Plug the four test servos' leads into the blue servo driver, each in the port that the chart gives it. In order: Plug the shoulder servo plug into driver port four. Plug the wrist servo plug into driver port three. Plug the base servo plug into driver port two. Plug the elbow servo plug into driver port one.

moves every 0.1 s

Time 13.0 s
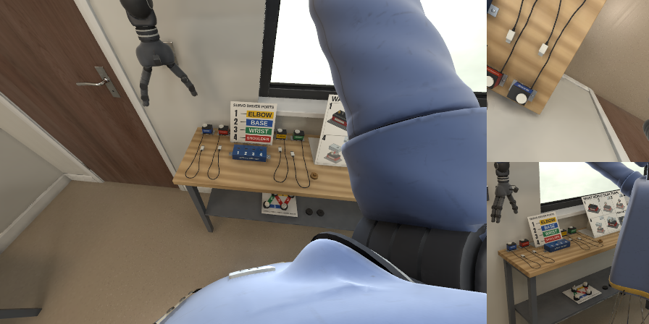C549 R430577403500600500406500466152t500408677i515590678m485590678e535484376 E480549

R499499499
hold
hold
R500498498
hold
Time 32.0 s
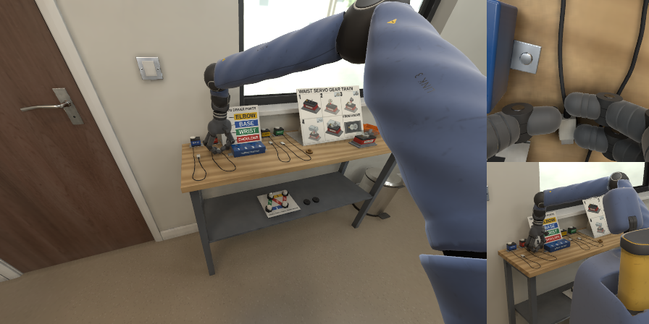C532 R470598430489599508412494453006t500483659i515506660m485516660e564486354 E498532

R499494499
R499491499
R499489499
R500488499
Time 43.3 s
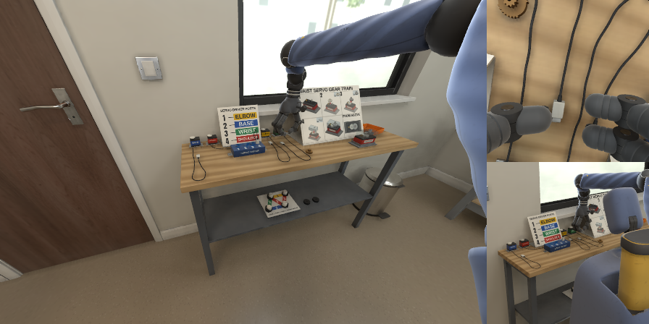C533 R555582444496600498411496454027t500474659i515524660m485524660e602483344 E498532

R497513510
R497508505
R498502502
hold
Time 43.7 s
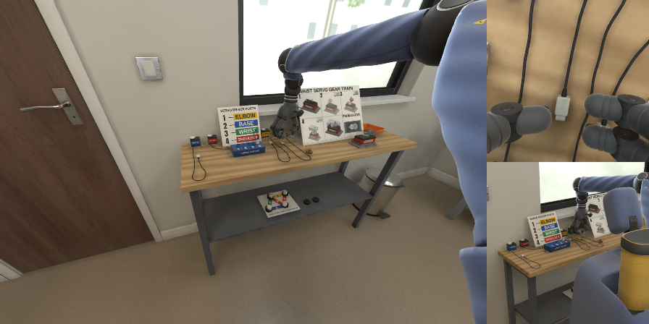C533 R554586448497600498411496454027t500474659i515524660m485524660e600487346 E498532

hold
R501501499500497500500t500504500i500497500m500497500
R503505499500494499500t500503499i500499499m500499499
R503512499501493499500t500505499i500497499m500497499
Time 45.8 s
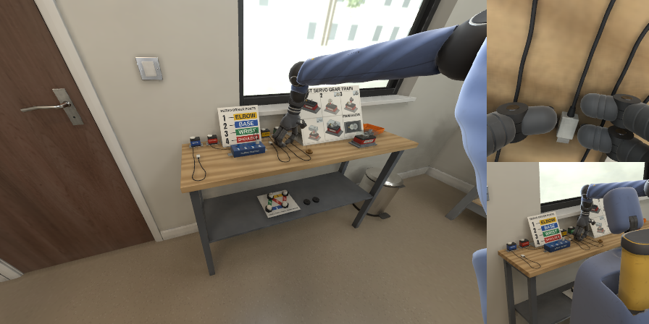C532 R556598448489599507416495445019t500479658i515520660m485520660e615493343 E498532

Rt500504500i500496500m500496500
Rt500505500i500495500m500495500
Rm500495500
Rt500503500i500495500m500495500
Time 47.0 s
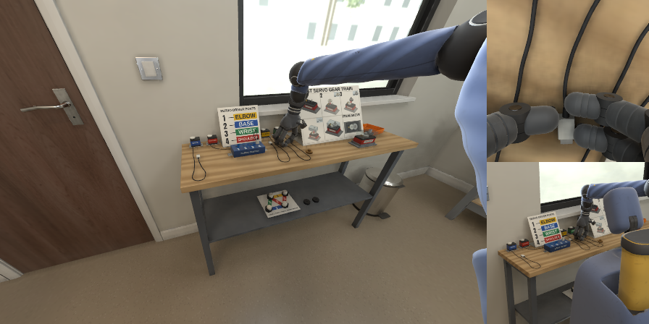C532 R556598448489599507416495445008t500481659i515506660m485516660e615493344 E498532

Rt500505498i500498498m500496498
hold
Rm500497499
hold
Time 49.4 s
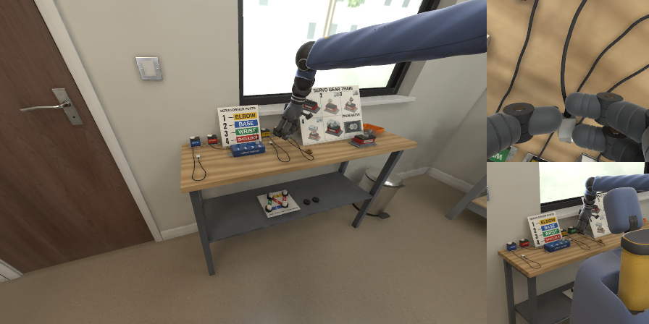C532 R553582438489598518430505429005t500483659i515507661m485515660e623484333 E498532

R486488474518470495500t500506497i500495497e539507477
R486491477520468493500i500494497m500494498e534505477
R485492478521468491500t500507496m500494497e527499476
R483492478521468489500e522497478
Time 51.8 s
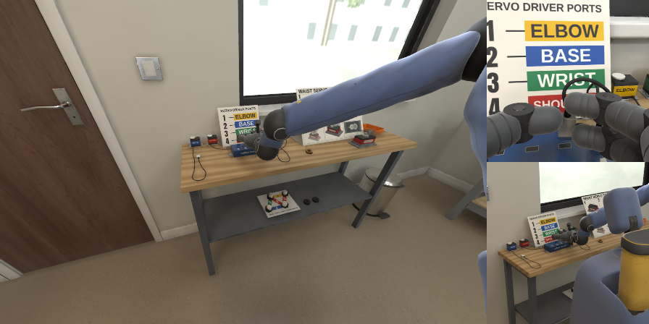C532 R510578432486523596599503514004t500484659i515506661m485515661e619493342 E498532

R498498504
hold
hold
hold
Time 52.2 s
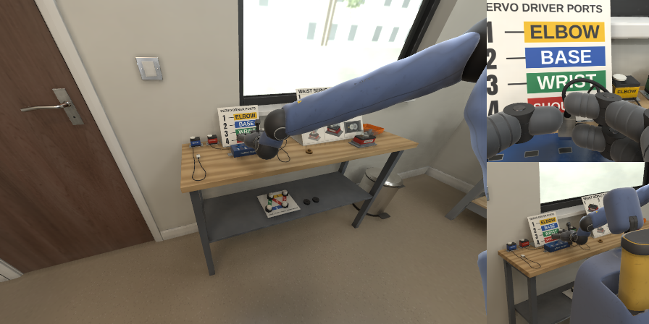C532 R510577433486523596599504514004t500484659i515506661m485515661e620494342 E498532

R499500498500498499500
R499501498499496497500
R499502498499495496500
R498502498499495497500
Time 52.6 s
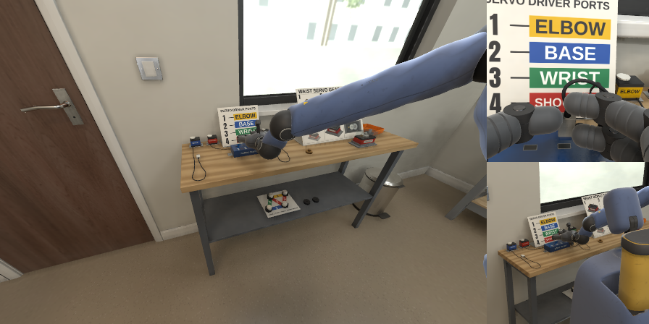C532 R510579433482525595598500519004t500484659i515506661m485515661e623494340 E498532

R498503499
R499504499
R499504499e505509502
R499503499e507513503
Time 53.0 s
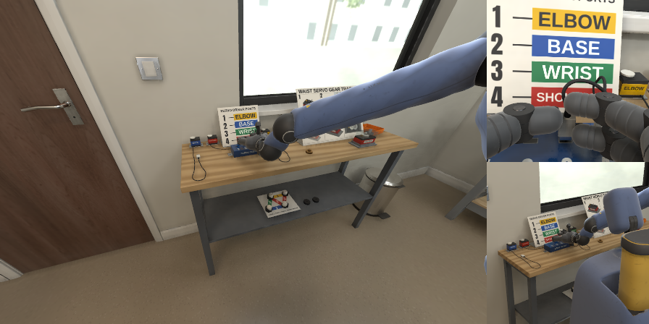C532 R510581433480526595598500521004t500484659i515506661m485515661e625496339 E498532

R499502499e509517503
R499502499e509517503
Re507512502
Rm500493497
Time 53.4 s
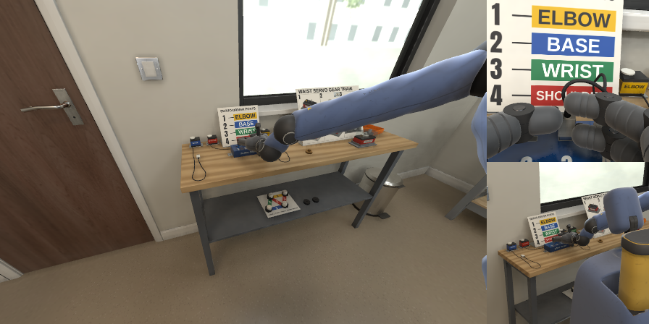C532 R510582433480526595598500521004t500484659i515506661m485515661e628501341 E498532

hold
hold
R499502499t500510494i500492495m500491495
R499504499t500513493i500490494m500489495
R499505499m500489494
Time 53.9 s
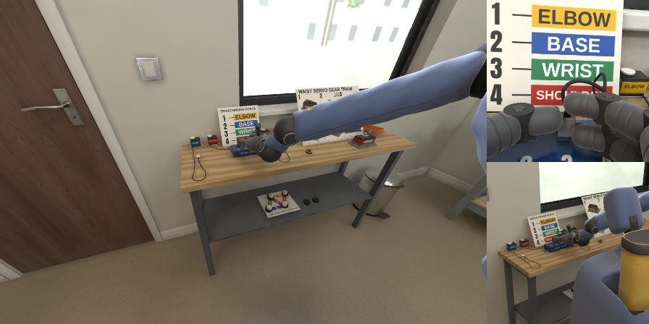C532 R510582433480525595598500521003t500484659i515505660m485515661e628502341 E498532

R499507499i500490494m500488494
R499508500t500513492
R499508500499500499500
R499506500
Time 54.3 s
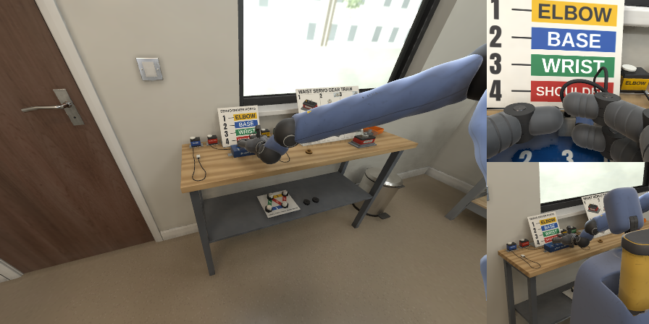C532 R510584433480526595598499521003t500484659i515505660m485515661e628503342 E498532

R499507500
hold
hold
R499506500t500512493i500492495m500489494
R499504499t500506496i500500498m500495497
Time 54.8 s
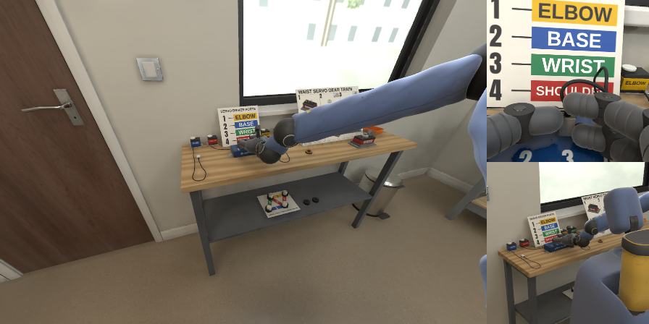C532 R510584433480526595598499521003t500484659i515505660m485515661e628503342 E498532

R499503499t500499499i500510500m500501499
R499501500t500496500i500512500m500503499
R499500499i500512500m500503499
R499499499t500496501i500511502m500503500
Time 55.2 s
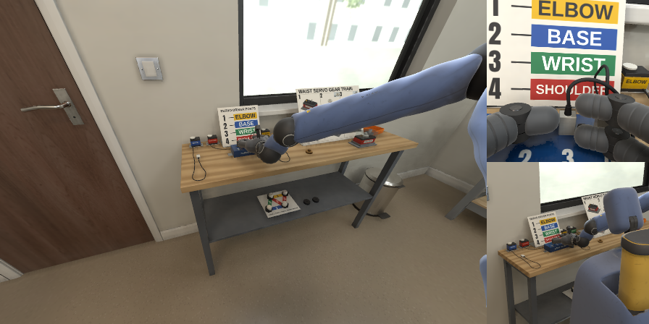C532 R510584433480526594598499521014t500481659i515517659m485517660e628503341 E498532

R499497498t500498500i500504501
R499497498t500500499i500500501
Rt500501500
Rm500500501
hold
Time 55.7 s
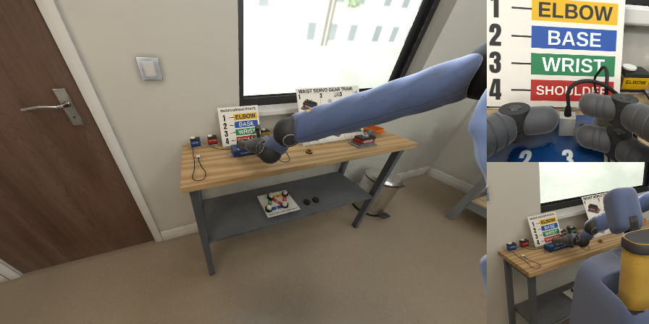C532 R510584433480526594598499521016t500480659i515519660m485519660e628502341 E498532

R500497495m500499500
R500494489
R499489480
R497486473499500501500e496488496
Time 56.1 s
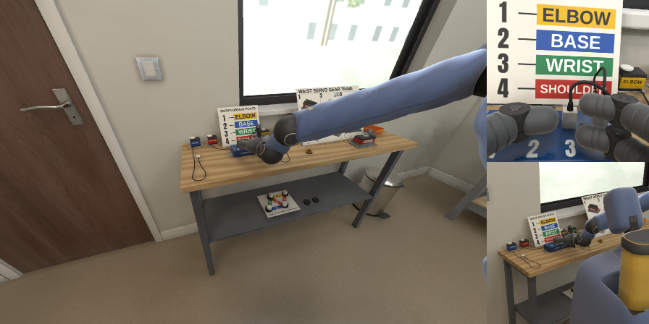C532 R510581426480526594598499521015t500480659i515519660m485518660e628501340 E498532

R491483469496502505500e485480499
R485482468493504509500t500498500i500501500m500502500e475474501
R482483473488507515500t500494500i500505500m500506500e475479503
R483486480484510520500
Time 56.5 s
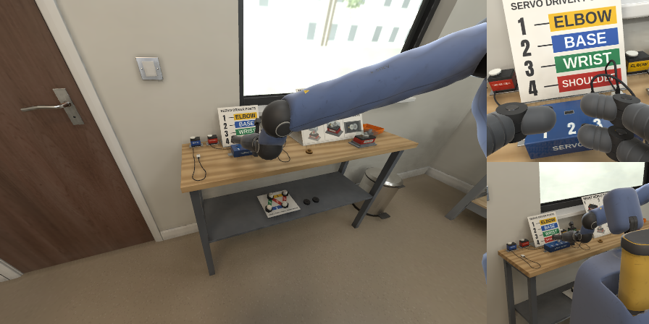C532 R504574414480535591597520514022t500477659i515521660m485521660e621491340 E498532

R483488484480512523500
R481488486478515526500
R479488487477518527500
R479490489476520527500e485488499
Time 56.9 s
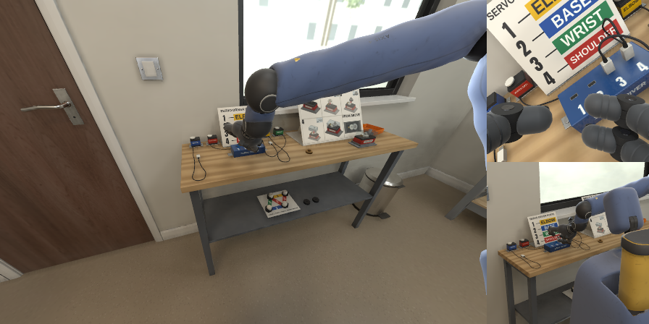C532 R496571409482556581581556479026t500475659i515523661m485524660e613484339 E498532

R479491490476522526500e486491501
R478491491477523524500e484494504
R477492492477525522500e481495505
R476493494477527521500e476491504
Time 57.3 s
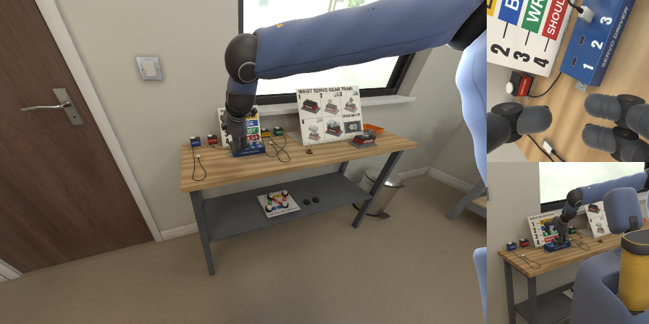C532 R487568405485575564541564435027t500475659i515524661m485524660e605480340 E498532

R476494495478528519500e473486501
R476495495478529517500e470485500
R476497496478531515500e468487500
R476497498479532513500e465489502
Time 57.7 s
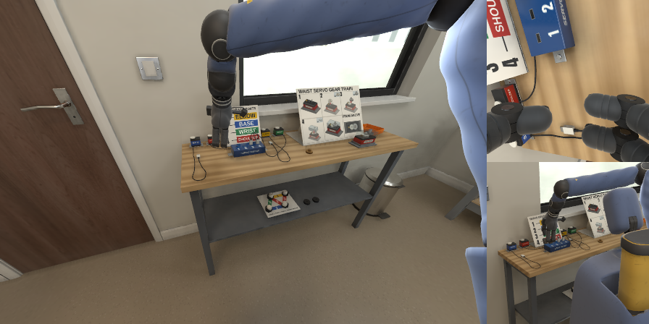C532 R477567403489590542489541410027t500475659i515524661m485524660e592473340 E498532

R476499499480533511500e463491504
R476500500480534509500e461494505
R476501501481535506500e458498506
R475503502481535504500e453498504
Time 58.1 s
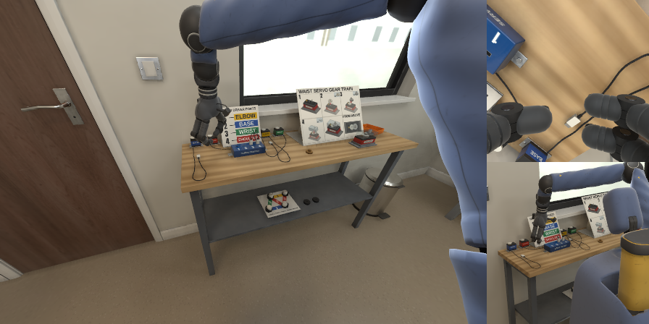C532 R467568403494598518439511421027t500475659i515524661m485524660e574469342 E498532

R473507505482534502500e448498503
R470511508485531500500e444505507
R468517511488525499500e445511508
R469524515494513499500e454518511
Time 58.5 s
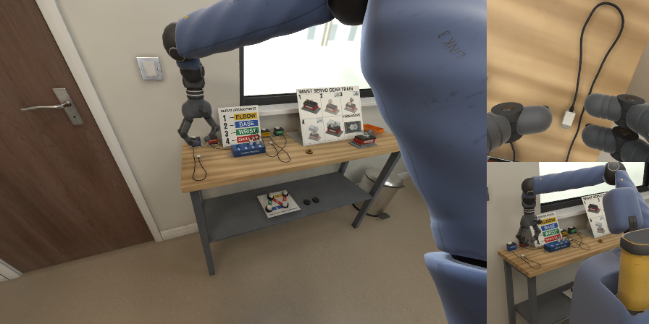C532 R454575407497600499412497452027t500475659i515524661m485524660e551471344 E498532

R475526517499504500500e466522513
R483524516
R491520512
R495513508
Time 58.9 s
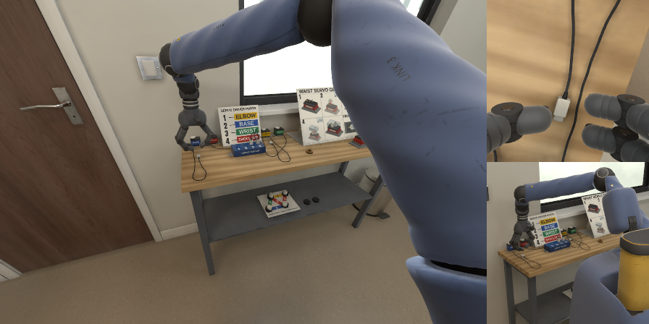C532 R448585413497600498411497454027t500475659i515524661m485524660e540478348 E498532

R497507504
hold
R500499500500500500500
hold
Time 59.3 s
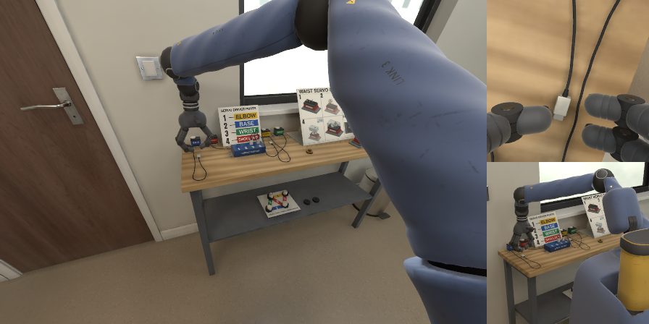C532 R448586414497600498411496454027t500475659i515524661m485524660e539480349 E498532

hold
R500500499498498501500t500503500i500499500m500499500
R501501500495496502500t500505499i500497499m500498499
R502506502491494503500t500503500m500496500
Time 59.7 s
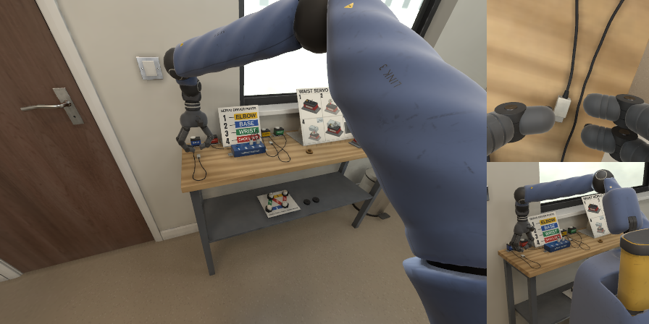C532 R448587414495600493414492450022t500478658i515522660m485523660e539481350 E498532

R502511502489493503500t500501499i500499499m500499499
R501516501491495503500t500502499i500498499m500498499
R500516499496497502500t500499500i500499500m500499500
R500514499t500501500i500498500m500498500
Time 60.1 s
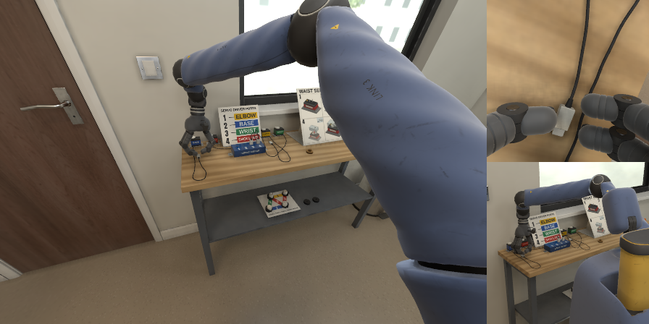C533 R449594414492598482418483446019t500479658i515520659m485521659e538487353 E498532

R499511499t500502499i500497499m500497499
R499507499t500500501i500500501m500500501
R500504499i500501501
Rm500501501
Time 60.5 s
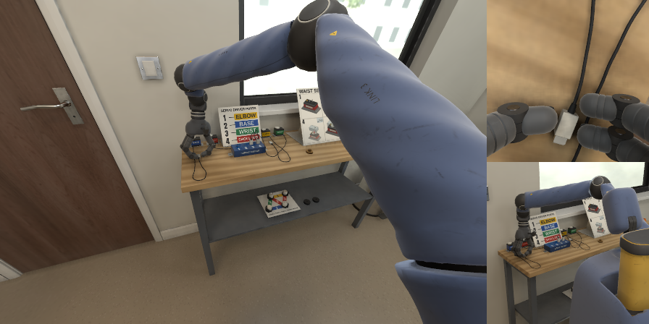C532 R449597415492598482418484446018t500479659i515520660m485520660e539490355 E498532

R499500499
Rt500504500i500496500m500496500
Rt500505500i500495500m500495500
Rt500505500i500495500m500495500
Rt500504500i500495500m500495500
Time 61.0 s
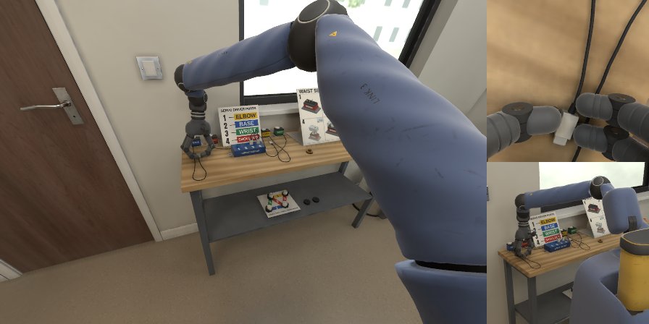C532 R449597415492598482418483446010t500483659i515516660m485516660e539490355 E498532

Rt500498500i500495500m500499500
Rt500500499i500499499m500499499
Rt500503497i500499498m500497498
Rt500505497i500499498
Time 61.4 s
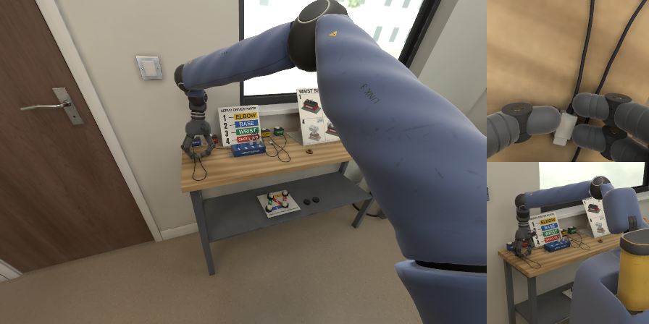C532 R449597415492598482418484446009t500483659i515514660m485515660e539490355 E498532

Rm500497498
R501498500t500505498i500498499m500496498
R504497500i500498500m500495498
R507497501i500498500
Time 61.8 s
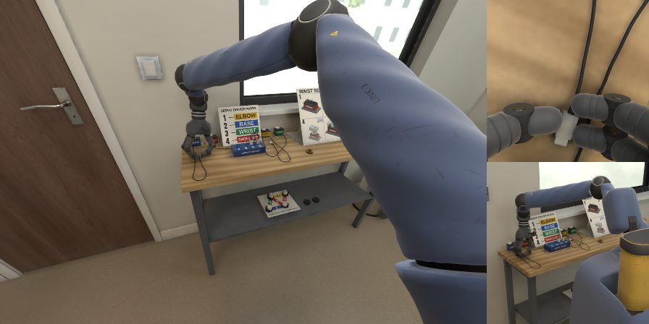C532 R450597415492598482418484446007t500484658i515512658m485515660e540489355 E498532

R509498502i500498500
R507500502
R504501500t500503498m500495498
R501501499t500501499m500498499
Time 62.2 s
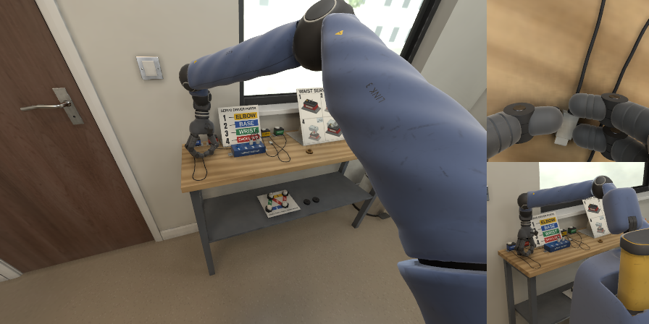C532 R453597416492598482418483446006t500484658i515510658m485515660e542489355 E498532

Rt500499500i500502500m500501500
Rt500498500i500503500m500502500
Rt500496500i500505500m500504500
Rt500495500i500505500m500505500
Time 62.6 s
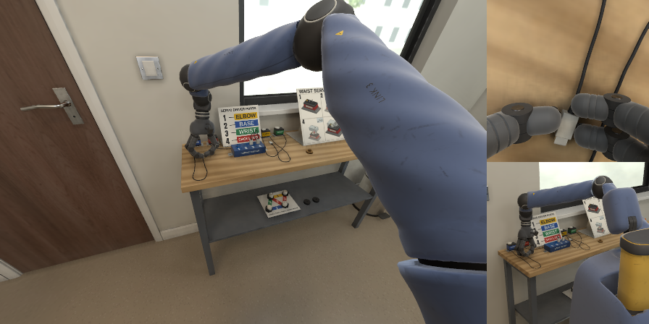C532 R453597416492598482418483446011t500482658i515513658m485517660e542489355 E498532

Ri500506501m500503500
Ri500505501
hold
Ri500502501
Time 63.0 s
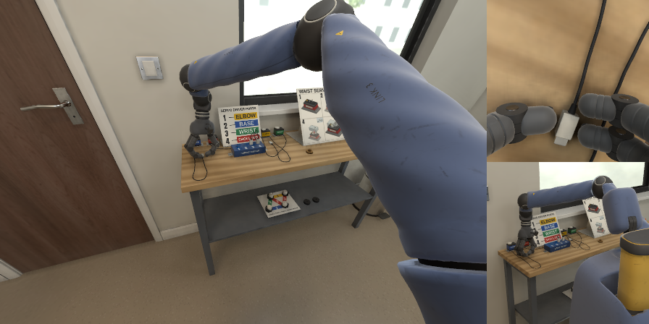C532 R453597416492598482418483446019t500478658i515519659m485520660e542489355 E498532

hold
hold
R499498498504503498500
R499497497509507496500e503492496
R499496496511508496500
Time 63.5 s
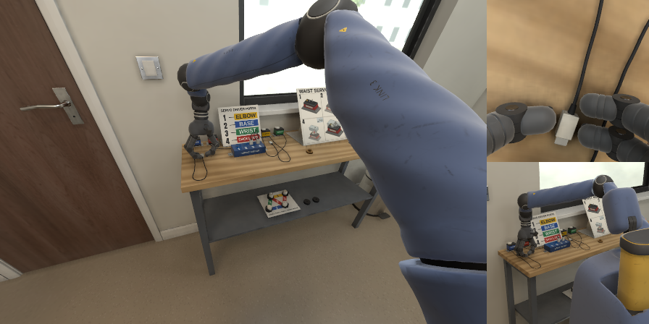C533 R453597415494599488415489449019t500478658i515519660m485520660e543487354 E498532

R499497497510507497500
R500500498509505500500
R500502499509502504500
R500501498508500505500
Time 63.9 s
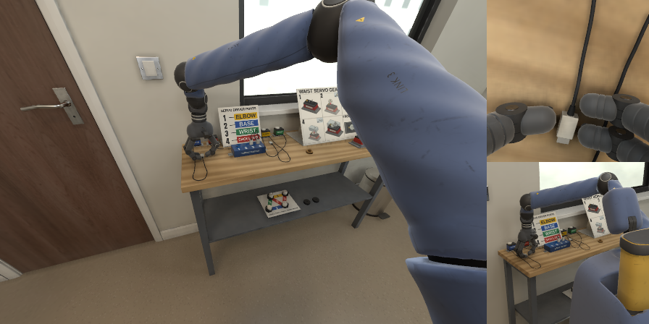C532 R453597415494600503411496455019t500478658i515520660m485520660e550485354 E498532

R500500498506500504500
R499499498503500503500
hold
hold
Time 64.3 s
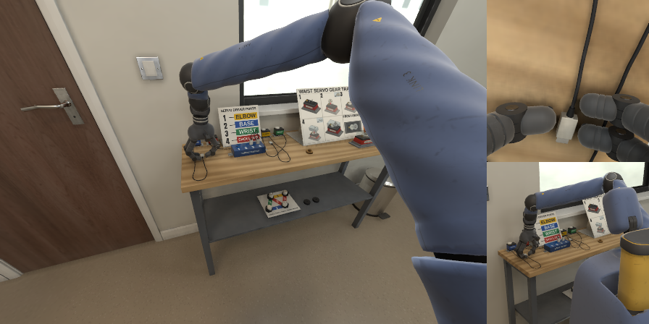C532 R453598415490599509411495455019t500478658i515520660m485520660e555486354 E498532

Rt500505500i500496500m500495499
Ri500495500
Rt500505500i500495500m500495500
Rt500503500i500495500m500495500
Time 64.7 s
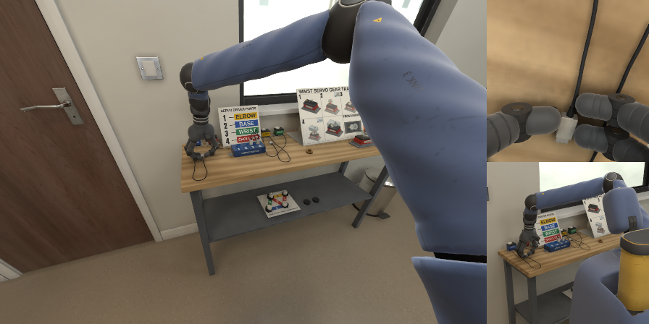C532 R453598415490599509411495454010t500483658i515515660m485516660e556486354 E498532

Rt500503500i500495500m500495500
Rt500498500i500495500m500501500
Ri500495500
Ri500494499
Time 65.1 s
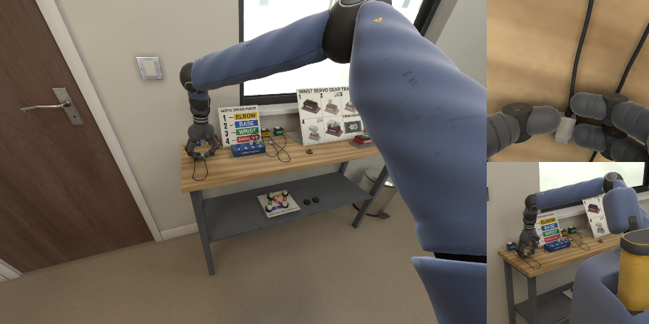C532 R453598415490599509411495454008t500482659i515511661m485515660e556486354 E498532

Ri500494500
Ri500494500
Rt500502500i500499500m500499500
Rt500505499i500499498m500497499
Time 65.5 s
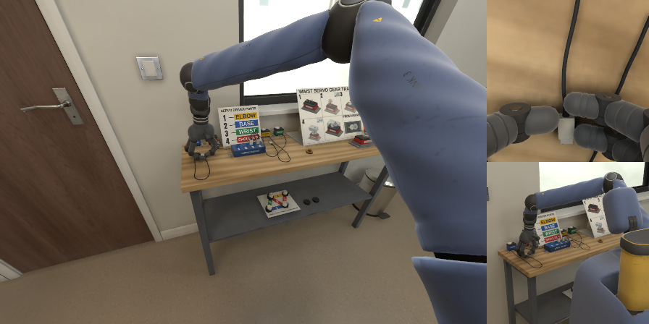C532 R453598415490599509411495455007t500481659i515506661m485516660e556486354 E498532

Rt500505498i500499498m500496499
Ri500498498
hold
hold
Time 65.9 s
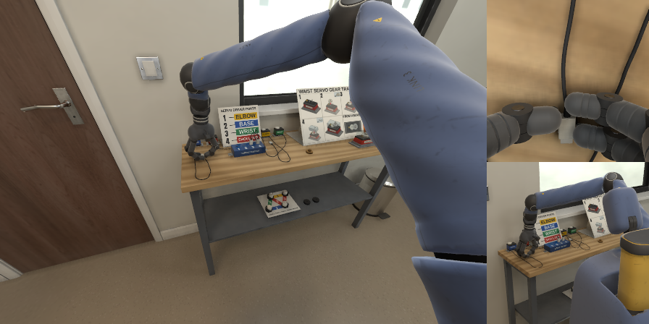C532 R453598415490599509411495454006t500483658i515507660m485516660e556486354 E498532

R499497499
R499494499
R499491499
R499490499t500504498i500497498
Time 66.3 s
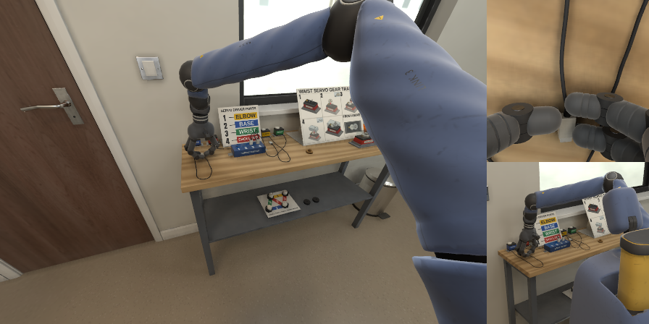C532 R453596415490599509411495454005t500483658i515507660m485515661e556485353 E498532

R499488500m500496498
R499487500t500505498i500496498
R499488499m500495498
R499490499t500505498
